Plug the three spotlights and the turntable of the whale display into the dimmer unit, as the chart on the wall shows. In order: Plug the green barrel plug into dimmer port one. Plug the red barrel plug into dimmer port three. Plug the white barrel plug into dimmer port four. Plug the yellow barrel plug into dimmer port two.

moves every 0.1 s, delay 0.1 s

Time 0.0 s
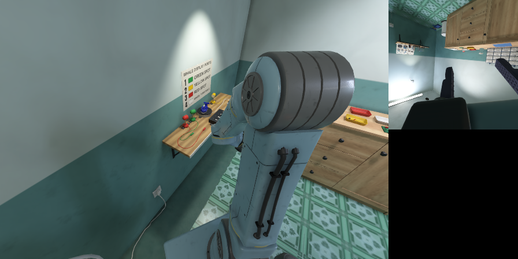C540 R569612355584553513468527591072e530521297 E479540

hold
B501499496
B502497484
B504493469
B507490456
B510488445
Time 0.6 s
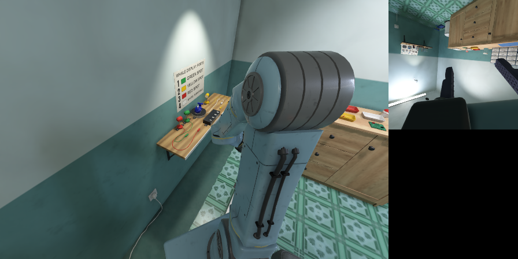C540 R569612355584553514468527591072e529521296 E479540

B511486435
B513485430
B514486430
B514488434
B513490438
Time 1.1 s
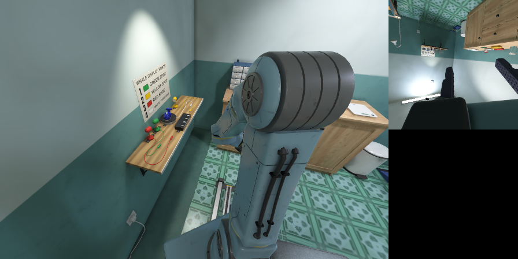C540 R569613355584553513468527591072e529521295 E479540

B511491448
B509494459
B506497473
B503498489
B507496499
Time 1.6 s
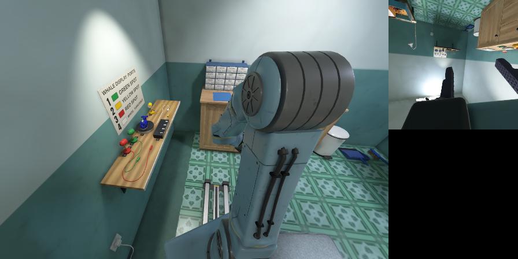C540 R569613355584553513468527591072e530521296 E479540

B519490501
B533482500
B543477500
B546475500
B545475500
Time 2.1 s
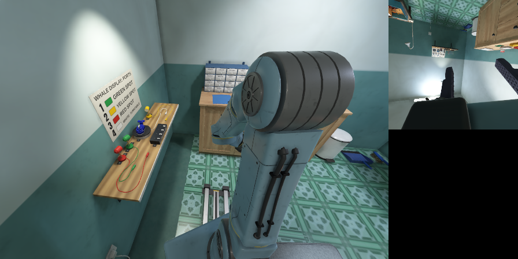C540 R569612355584553514468527591072e530521294 E479540

B538479499
B527485499
B513493500
hold
hold
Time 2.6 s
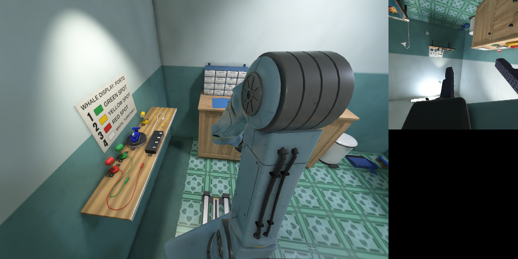C540 R569613355584553513468528591072e530521296 E479540

hold
hold
hold
hold
R498500503500499500500
R493500508500498499500
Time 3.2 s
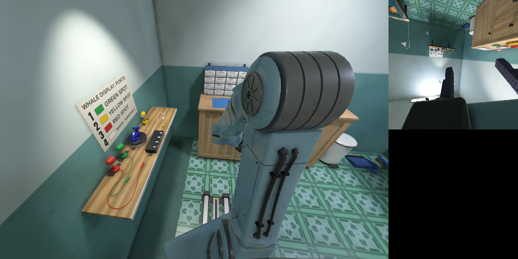C540 R568612355584553514468527591072e530521297 E479540

R486501514500496499500
R479502520501493498500
R472503525501491498500
R463505530501490498500
R455506533502488498500
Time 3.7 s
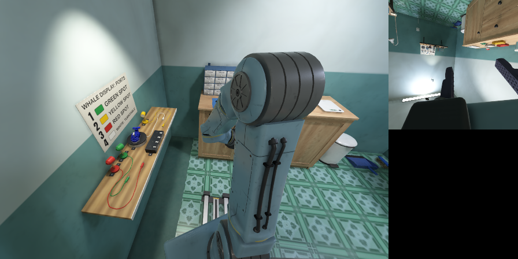C540 R557614365583550524458528587072e528523302 E479540

R445508534502486498500
R436510532502485499500e480512528
R428513528503484499500e478514528
R421516523503484500500e473517527
R414518517503483502500e468519525
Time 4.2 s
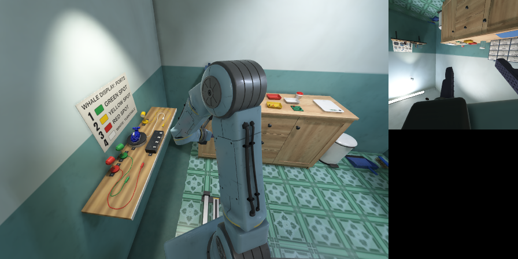C540 R522619382574547548436525573072e517529317 E479540

R410520508503483503500e465520522
R409521498502483504500e463522519
R408523490502484505500e461524516
R412523482502485505500e460526513
R414524474501486506500e459527509
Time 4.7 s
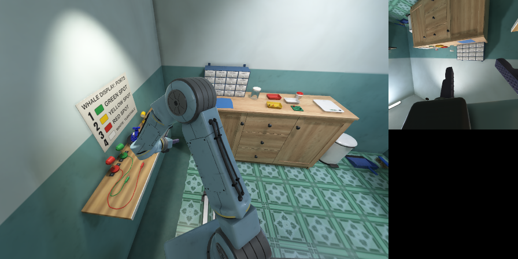C540 R472631382552548570415517551072e497541329 E479540

R420523467499487507500e461526504
R428521463499488507500e463525501
R436520461499490506500e465525498
R445519460498492506500e468524496
R454517462498493505500e473521495
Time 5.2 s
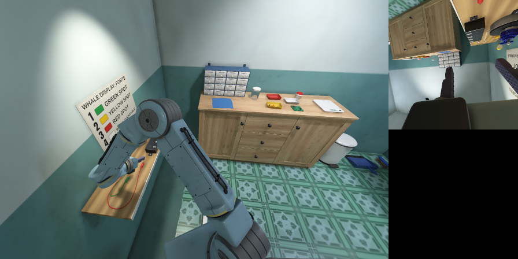C540 R432643362529554579405507531072e476555330 E479540

R462514465498494505500e476519494
R469512470498495504500e481516494
R477509476498497503500e485513495
R485507483499498502500e490509497
R492504490
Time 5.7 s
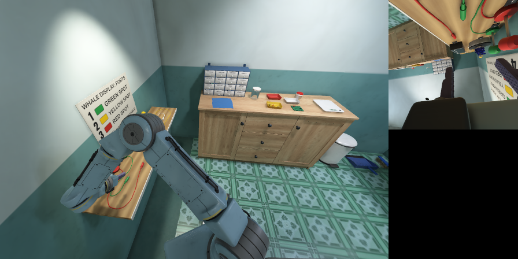C540 R414650345518559579403501522072e464565327 E479540

hold
R499500500499500500500
hold
hold
R497511503500499500460
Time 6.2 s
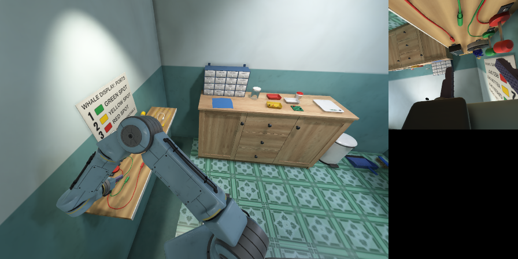C540 R413651344518559579402500522072e462566326 E479540

R493522505501499501460
R490529506501500501460
R490529506500500500460
R492524506500500500470e490522506
R495515504
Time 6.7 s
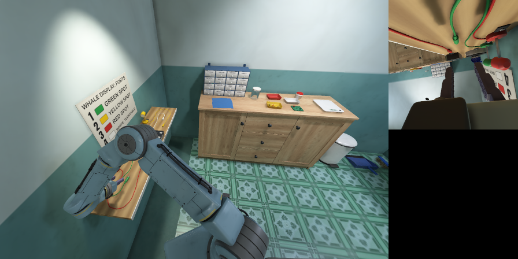C540 R409662346517559579402500521036e456575327 E479540

R497509502
R498504501
hold
hold
hold
hold
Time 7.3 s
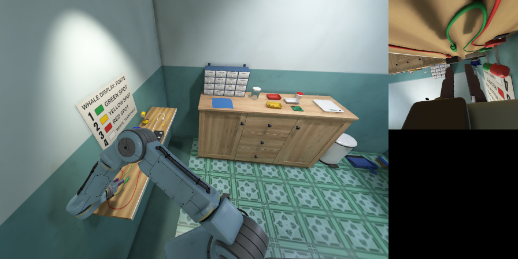C540 R408667347516559579402499521020e455580329 E479540

hold
R502509506
R504518512
R505522515
R504519513
R503515509
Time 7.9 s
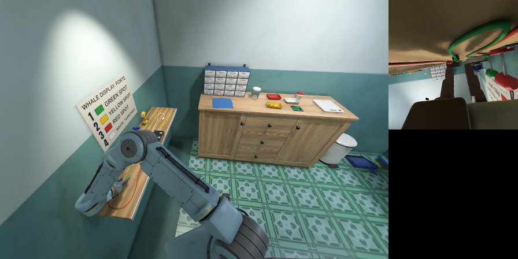C540 R409674352517559579402500521020e454584331 E479540

R502510506
R501506503
R500503502
hold
hold
R500502501500500500479
